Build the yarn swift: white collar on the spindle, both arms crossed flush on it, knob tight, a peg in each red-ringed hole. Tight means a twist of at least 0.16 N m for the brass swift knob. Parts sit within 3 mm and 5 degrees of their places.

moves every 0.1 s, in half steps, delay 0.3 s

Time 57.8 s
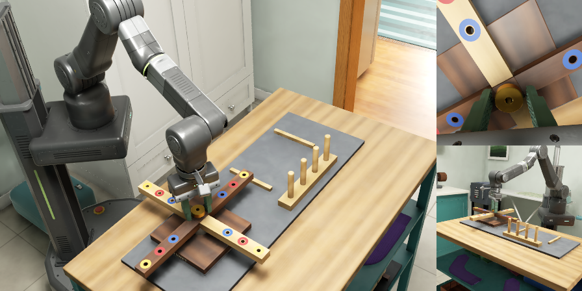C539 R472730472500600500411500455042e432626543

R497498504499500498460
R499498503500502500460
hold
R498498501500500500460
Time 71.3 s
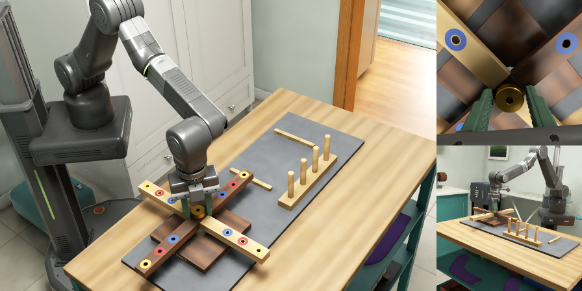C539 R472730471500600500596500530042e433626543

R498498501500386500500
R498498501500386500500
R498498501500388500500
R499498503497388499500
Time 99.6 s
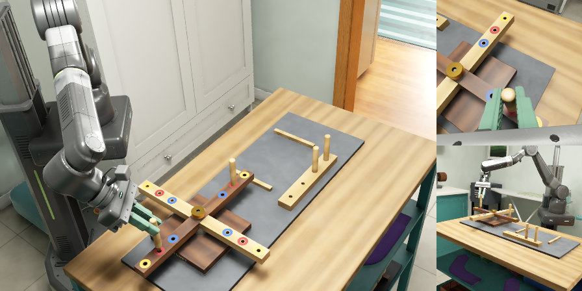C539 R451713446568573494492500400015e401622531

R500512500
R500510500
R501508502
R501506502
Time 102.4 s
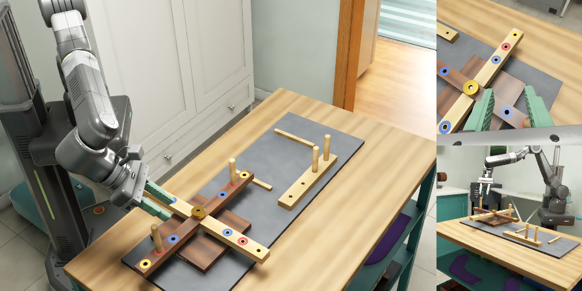C539 R461705453568573494492500400038e404617537

R583512565500498500500
R583512565500498500500
R583512565
R583512565500498500500
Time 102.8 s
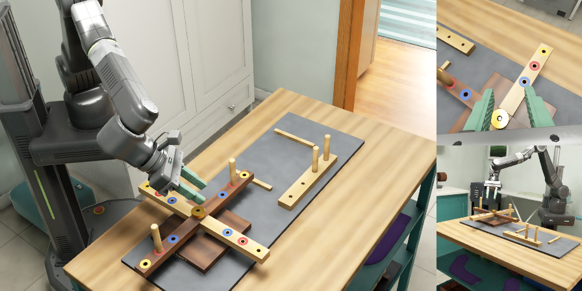C539 R479708467568573495494500400038e411614544

R581512566
R581512566499498498500
R581512566
R582512563500498500500
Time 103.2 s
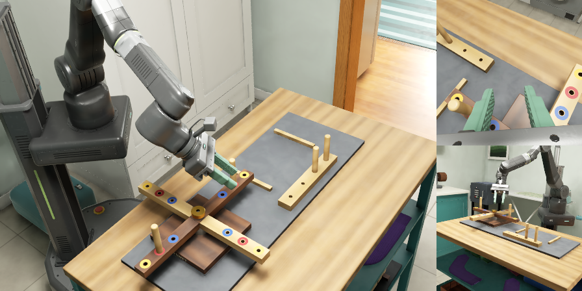C539 R497711481568573496495500400038e420613550

R582510563
R583510565500498500500
R581510566
R581512566501498497500
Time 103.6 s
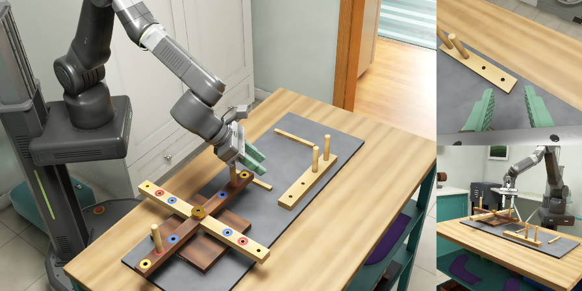C539 R515714494568573497496500400038e428614556

R580510564499498498500
R577510562500498500500
R571510558500498500500
R554506544
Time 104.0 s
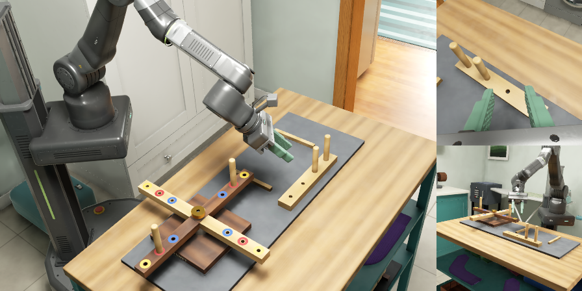C539 R533716508568573498498500400038e438617562

R536502531499498498500
R515500517
hold
hold
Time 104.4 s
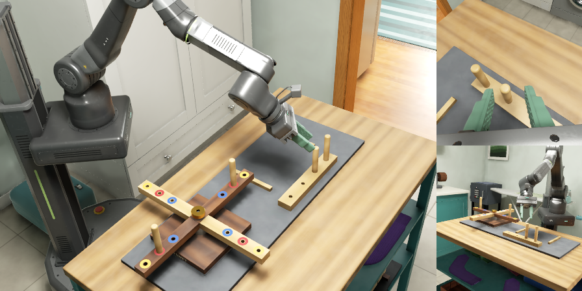C539 R547719518568573499499500400038e446621567

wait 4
R496496500
hold
hold
R499498503
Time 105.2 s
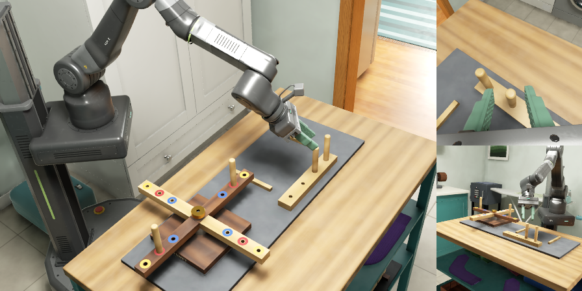C539 R548719520568573499499500400038e448622568

R501500502
R505512502
R512528501
R514538502
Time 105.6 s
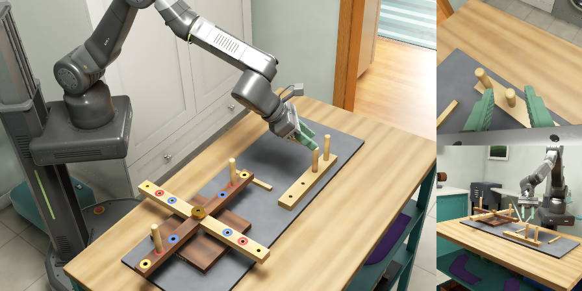C539 R548719520568573499499500400038e447622568

R513540503
R505534502
R501526502
R498514501
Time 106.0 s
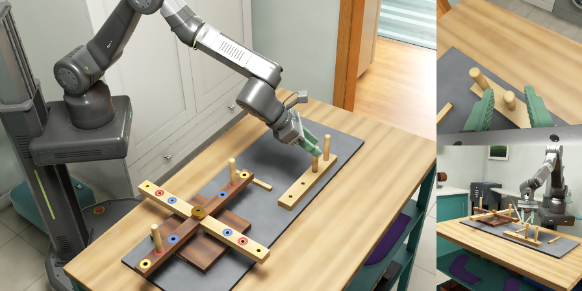C539 R551725519568573499499500400038e451625566

hold
hold
R499496503500500500462
hold
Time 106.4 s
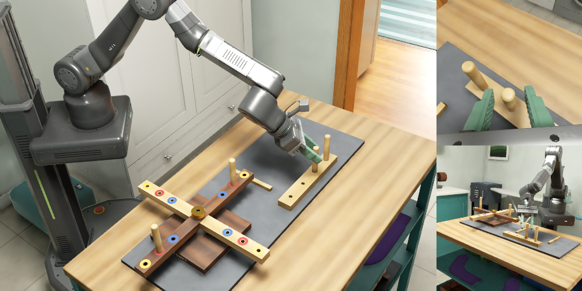C539 R552730519568573499499500400038e453628565

hold
hold
R496498502
hold
hold
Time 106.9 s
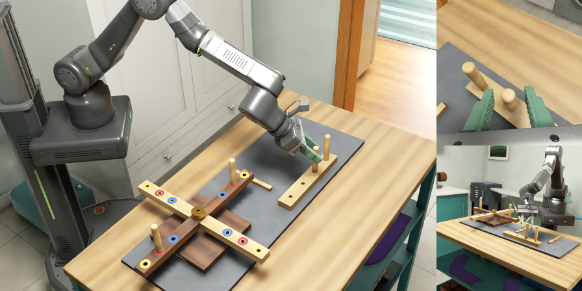C539 R552730519568573499499500400038e453629565

hold
R498480501
R498460501
R499444503
R495440503
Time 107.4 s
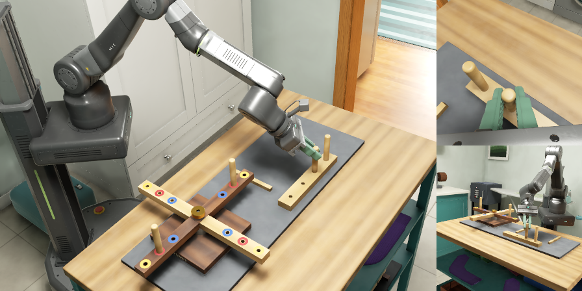C539 R551730519568573499499500400014e453628565

R479430498
R457426491
R431438484
R411460481
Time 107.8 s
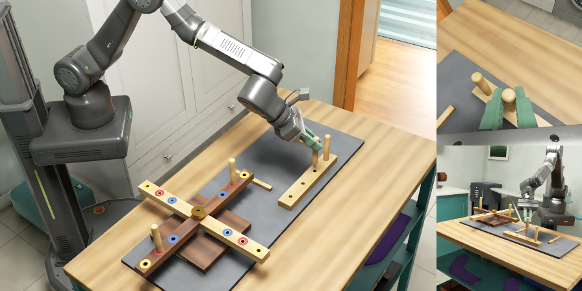C539 R551720519568573499499500400014e450624567

R399480478
R396492477
R396496477
R396498477
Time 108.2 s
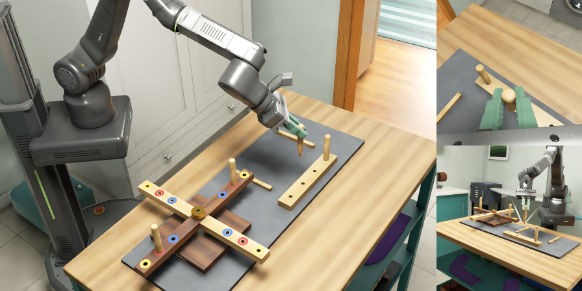C539 R538708516568573499499500400014e438614568

R396498477
R396498477
R396498477
R395500475
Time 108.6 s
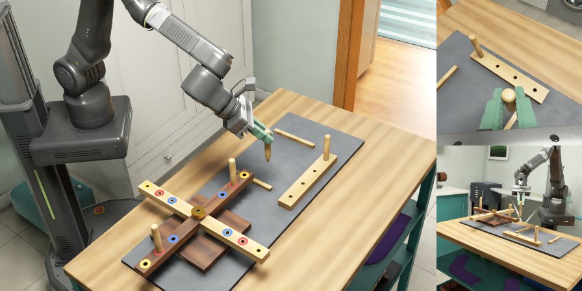C539 R516707511568573499499500400014e426608567

R395500475
R396498477
R396498477
R396500477
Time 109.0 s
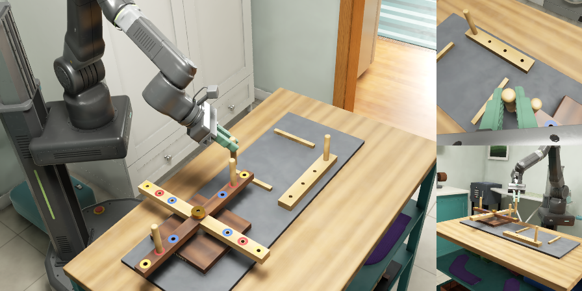C539 R494707505568573499499500400014e414603566

R396500477
R398500476
R403502478
R411506481
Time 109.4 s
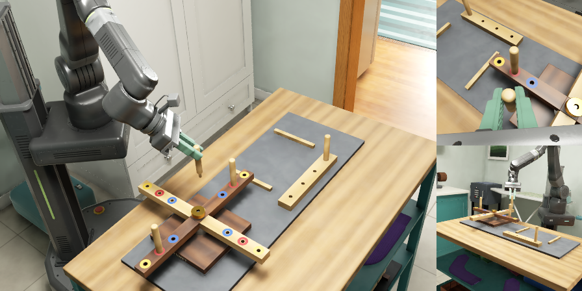C539 R472707500568573499499500400014e404601565

R440514488
R470522495
R490518498
hold
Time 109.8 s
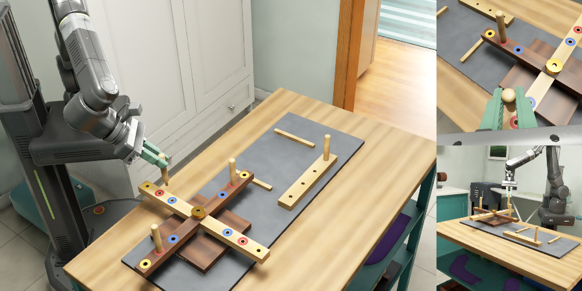C539 R451708495568573499499500400014e396600562

hold
hold
hold
R501500502
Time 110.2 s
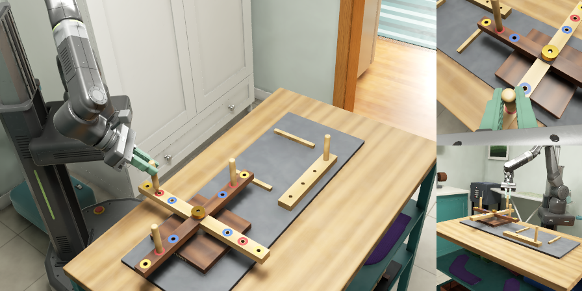C539 R447711494568573499499500400014e396601560

R504500503
hold
hold
hold
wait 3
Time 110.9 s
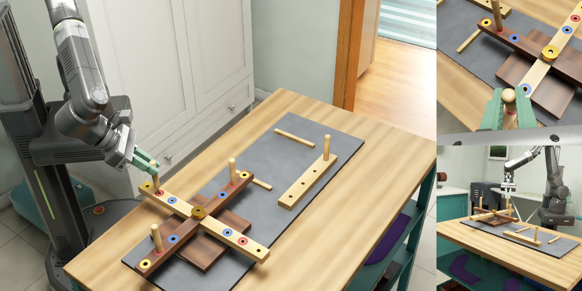C539 R447711494568573499499500400014e396601560

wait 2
R502502504500500500509
R505504504
R502504504
R501502502
R499504503500500500509
R501506502
R501508502
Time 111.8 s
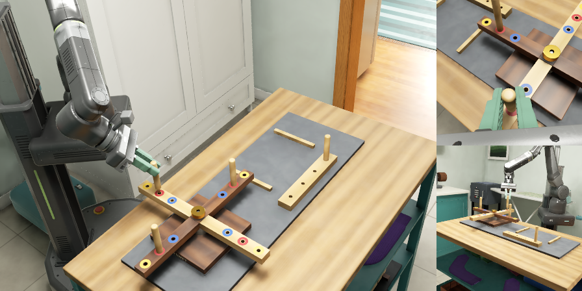C539 R448712494568573499499500400015e396601559

R501508502
R499510503
R499512503
R498512501
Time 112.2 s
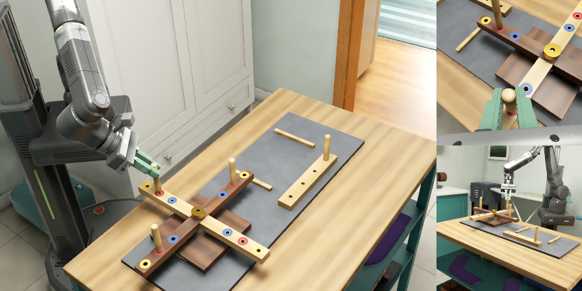C539 R448714494568573499499500400015e397602558

R498508501
R499504503
R501502502
R501502502
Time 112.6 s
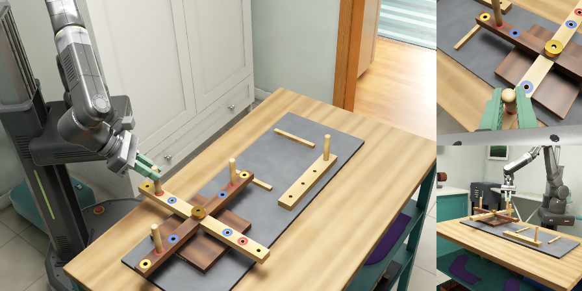C539 R448716494568573499499500400015e397603557

hold
hold
R499498503
hold
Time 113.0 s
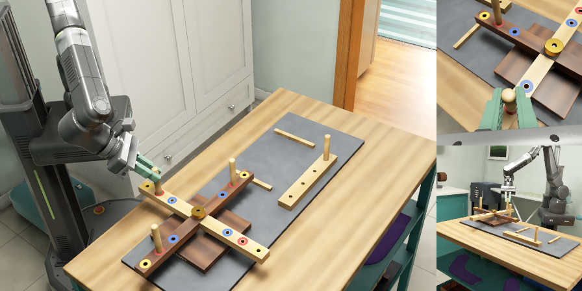C539 R448717494568573499499500400015e397603556

hold
R501498502500500500523
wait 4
R499500503
hold
hold
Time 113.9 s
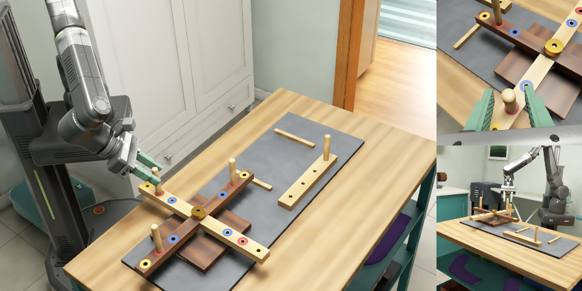C539 R448717494568573499499500400038e397603556

hold
R501478502
R504456503
R523438510
R550440519
R578466529500498500500
R596496534
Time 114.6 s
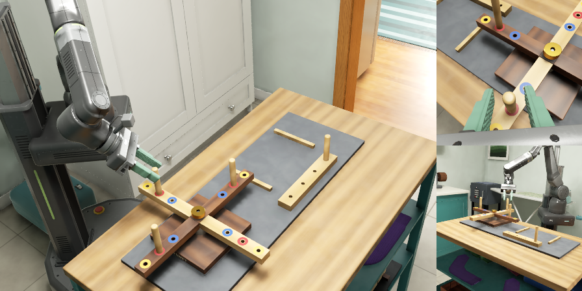C539 R448713494568573499499500400038e396602559

R603512534500498500500
R604514536
R603514539500498500500
R602512537
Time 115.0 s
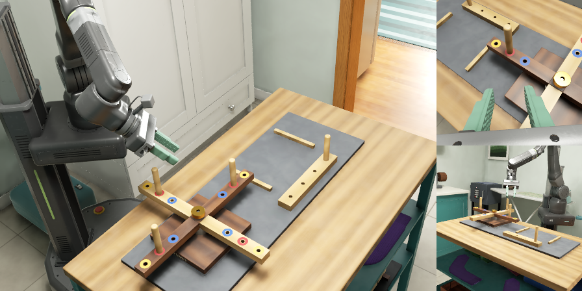C539 R463705499568573500500500400038e400600566

R604512536499498498500
R604514536499498498500
R602514537
R602512537500498500500
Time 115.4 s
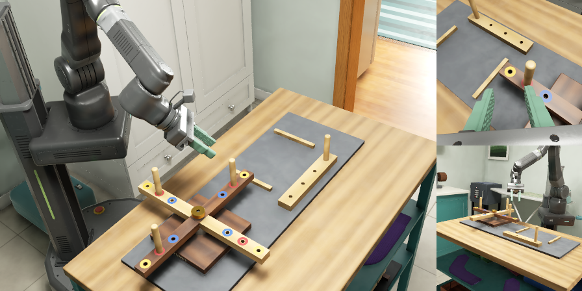C539 R485709507568574501502500400038e411602566

R602512537
R602512537499498498500
R600512536499498498500
R600512536
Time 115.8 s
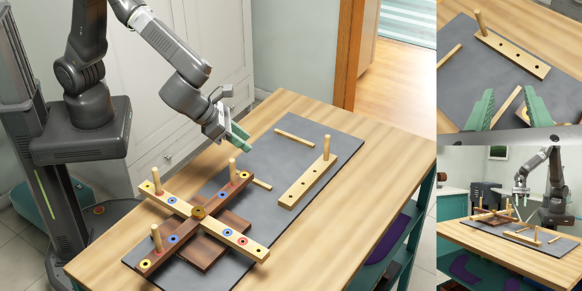C539 R508712514568574502503500400038e423606567

R602512535499498498500
R602512535
R597512535500498500500
R590510535500498500500
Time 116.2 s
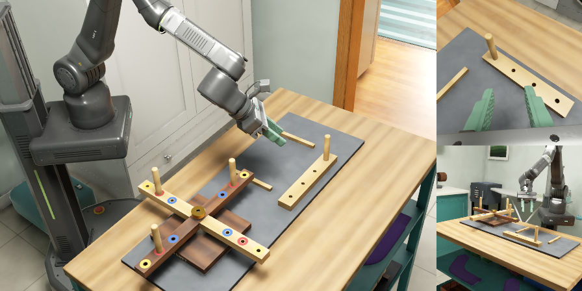C539 R530715522568574503504500400038e436613569

R568506528499498498500
R545504517
R520500508
hold
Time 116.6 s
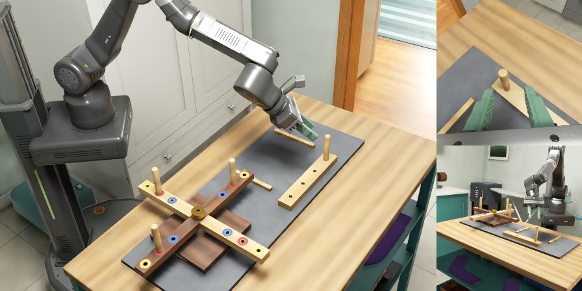C539 R552718529567574504506500400038e449621571

hold
hold
hold
hold
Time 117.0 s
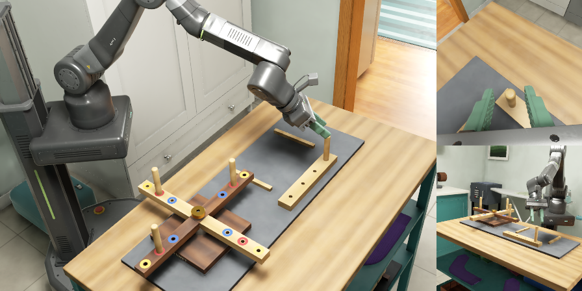C539 R558719531568573504506500400038e452624572

hold
R496498502
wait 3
R505512502
R513528503
R514540502
R512538501
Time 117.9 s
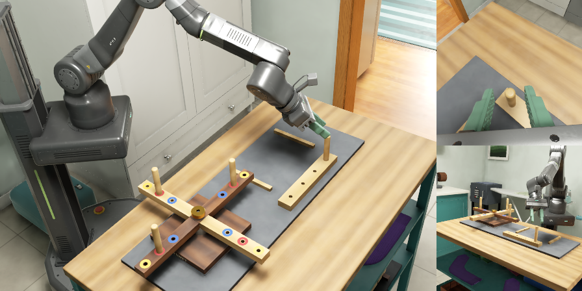C539 R558719531568573504506499400038e452624572

R505534502
R501526502
R499514503
hold
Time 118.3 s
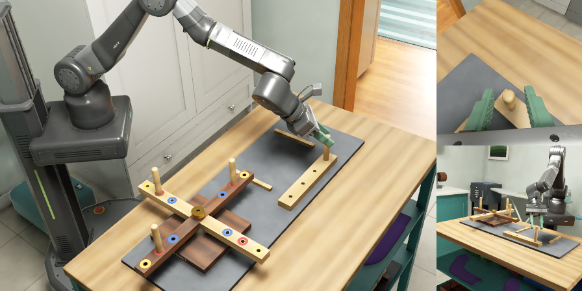C539 R561727531568573504506500400038e457629571

hold
R496496502500500500462
hold
hold
hold
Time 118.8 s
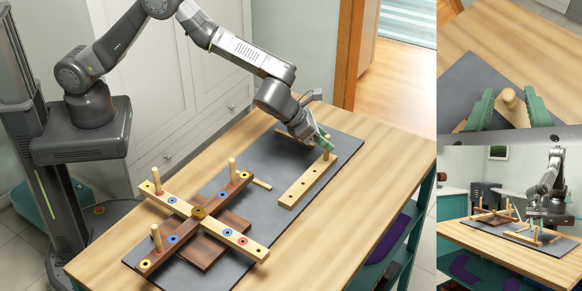C539 R561730531568573504506500400038e458631570

hold
hold
hold
hold
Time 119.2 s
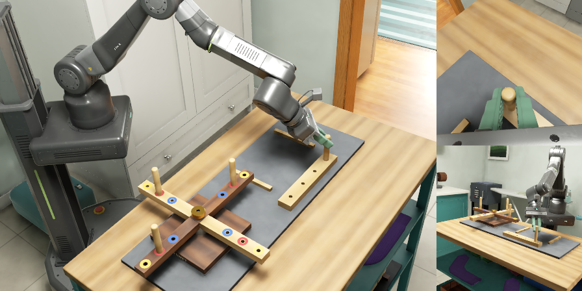C539 R561730531568573504506500400015e458631570

R498478501
R498458501
R496442502
R495438498
R484426481
R466424461
R448440439
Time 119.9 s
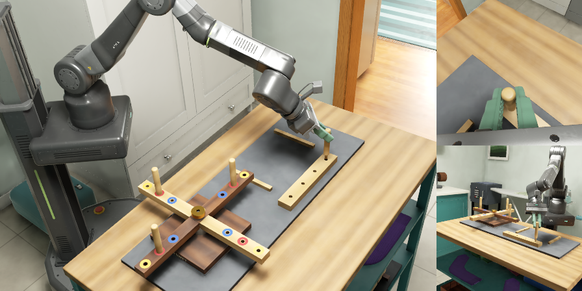C539 R561723531568573504506500400015e456628571

R438464424
R432484416
R431492414
R429498415
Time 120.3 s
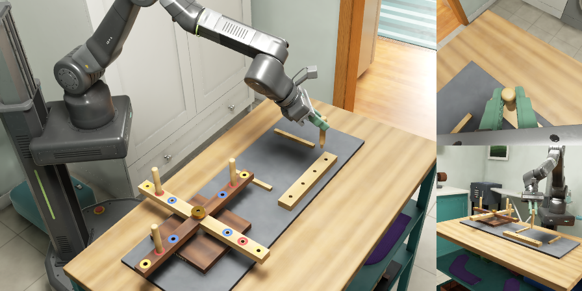C539 R555709523568573504506500400015e448621570

R429500415
R429500415
R430498412
R430496412
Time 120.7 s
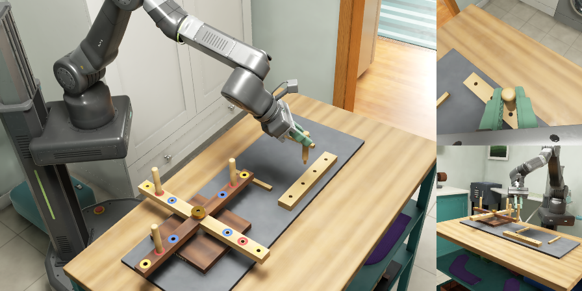C539 R540707504568573504506500400015e441620560

R429498415
R429498415
R431498414
R431498414
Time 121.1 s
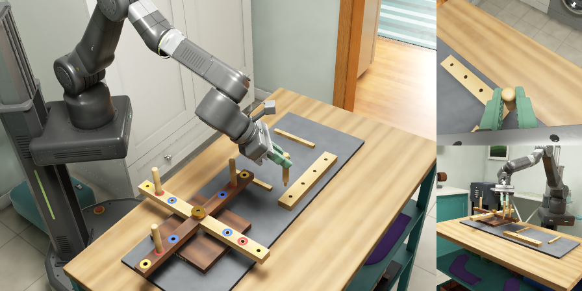C539 R526707485568573504507500400015e435622550

R429498415
R433498418
R439504426
R457514448
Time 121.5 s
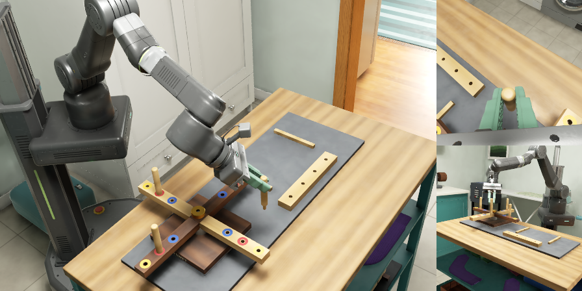C539 R511707467568573504507500400015e429626540

R476522474
R492516493
R497506499
hold
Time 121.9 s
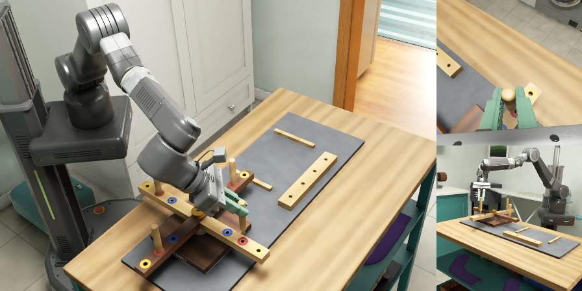C539 R499709451568573504507500400015e425633530

hold
R499496503
hold
hold
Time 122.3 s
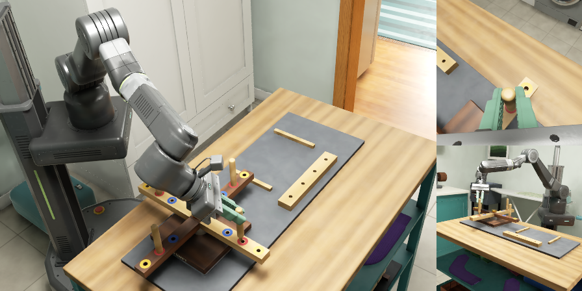C539 R498711449568573504506500400015e425634529

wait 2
R502498504500500500509
R504500503
hold
R499502503
hold
R499502503500500500509
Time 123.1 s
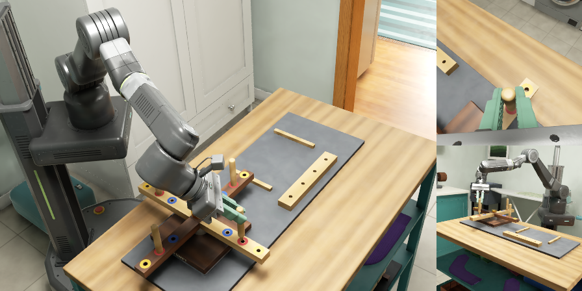C539 R499711450568573504506500400015e425634529

R498502501
R498504501
R499506503
R499508503
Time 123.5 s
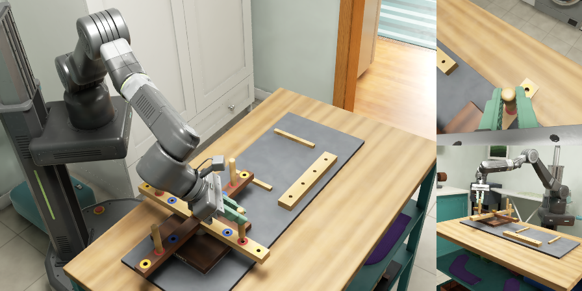C539 R499712450568573504506500400015e425634529

R497510504
R496512502
R498510501
R498508501
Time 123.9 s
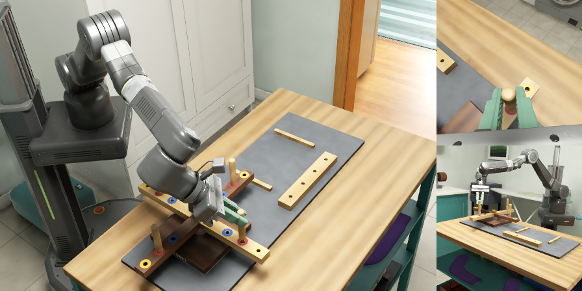C539 R499714450568573504506500400016e425635528

R499504503
hold
hold
hold
